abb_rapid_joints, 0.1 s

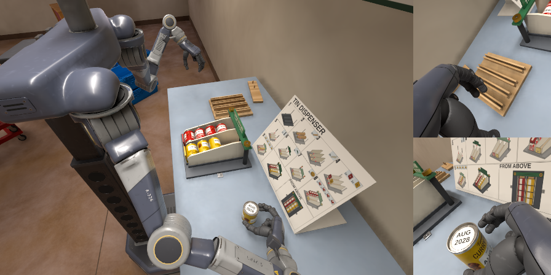R joints 61 49 -66 32 -69 97 133, 425 -315 44, -45 76 -47, 86 50 -1, 65, tips 15 7 124, 23 88 126, 7 87 125, -10 40 66, -21 40 60. L joints 88 45 -34 104 72 -115 -42, 332 438 243, -1 0 -100, -87 50 1, 58, tips 15 -10 125, 24 -83 126, 6 -84 126, -10 -41 66, -21 -39 59. Torso joints 672. Base. Camera 247 -596 720, 9 71 -69, 98 -17 -5
T_ROB_R: MoveAbsJ [61.3,48.5,-66.3,32.0,-69.5,97.3,133.2], vmax, fine, tool0;
T_ROB_R: g_MoveTo 65.4;
T_ROB_R: Set_thumb [15.2,7.1,124.3];
T_ROB_R: Set_index [23.4,88.2,125.6];
T_ROB_R: Set_middle [6.6,86.6,125.0];
T_ROB_R: Set_ring [-10.3,40.4,66.0];
T_ROB_R: Set_little [-21.1,39.5,59.5];
T_ROB_L: MoveAbsJ [88.1,44.9,-34.2,104.1,72.3,-114.5,-41.8], vmax, fine, tool0;
T_ROB_L: g_MoveTo 58.5;
T_ROB_L: Set_thumb [14.6,-9.9,124.5];
T_ROB_L: Set_index [23.8,-83.2,125.5];
T_ROB_L: Set_middle [6.4,-83.6,125.6];
T_ROB_L: Set_ring [-9.5,-40.6,66.3];
T_ROB_L: Set_little [-21.1,-39.2,59.3];
Set_torso [672.2];
Set_base [0.0,0.0,0.0];

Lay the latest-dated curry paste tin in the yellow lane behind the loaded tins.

T_ROB_R: MoveAbsJ [62.1,47.2,-66.8,33.3,-70.1,96.3,133.1], vmax, fine, tool0;
T_ROB_R: g_MoveTo 57.5;
T_ROB_R: Set_thumb [15.2,12.1,124.3];
T_ROB_R: Set_index [23.4,84.3,125.6];
T_ROB_R: Set_middle [6.6,81.6,125.0];
T_ROB_R: Set_ring [-10.3,40.4,66.2];
T_ROB_R: Set_little [-20.8,39.6,59.5];
T_ROB_L: Set_thumb [14.5,-10.1,124.5];
T_ROB_L: Set_index [23.8,-83.4,125.5];
T_ROB_L: Set_middle [6.4,-83.8,125.6];
T_ROB_L: Set_ring [-9.5,-40.6,66.5];
T_ROB_L: Set_little [-20.9,-39.3,59.3];
